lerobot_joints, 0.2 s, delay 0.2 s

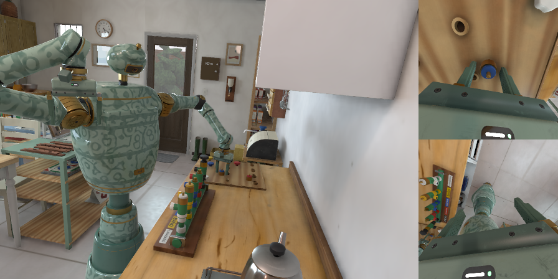R joints 150 75 -102 127 -115 154 -156, 251 -331 442, 0 0 -100, -50 -87 0, 110. L joints 63 95 -99 103 99 -60 -54, 261 544 28, 0 0 -100, -99 -17 0, 52. Torso joints 445. Base. Camera 999 -735 619, -53 80 -26, 82 57 8
{"right_j1.pos": 150.5, "right_j2.pos": 75.3, "right_j3.pos": -102.2, "right_j4.pos": 126.7, "right_j5.pos": -115.1, "right_j6.pos": 153.5, "right_j7.pos": -156.2, "right_grip.pos": 100, "left_j1.pos": 62.6, "left_j2.pos": 94.8, "left_j3.pos": -99.3, "left_j4.pos": 102.8, "left_j5.pos": 98.8, "left_j6.pos": -59.8, "left_j7.pos": -54.0, "left_grip.pos": 48, "t1.pos": 445.1, "forward.pos": 0.0, "left.pos": 0.0, "turn_left.pos": 0.0}

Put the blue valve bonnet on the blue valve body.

{"right_j1.pos": 150.5, "right_j2.pos": 75.3, "right_j3.pos": -102.3, "right_j4.pos": 126.7, "right_j5.pos": -115.1, "right_j6.pos": 153.5, "right_j7.pos": -156.2, "right_grip.pos": 100, "left_j1.pos": 62.6, "left_j2.pos": 94.8, "left_j3.pos": -99.3, "left_j4.pos": 102.7, "left_j5.pos": 98.8, "left_j6.pos": -59.8, "left_j7.pos": -54.1, "left_grip.pos": 11, "t1.pos": 445.1, "forward.pos": -0.1, "left.pos": 0.1, "turn_left.pos": 0.0}
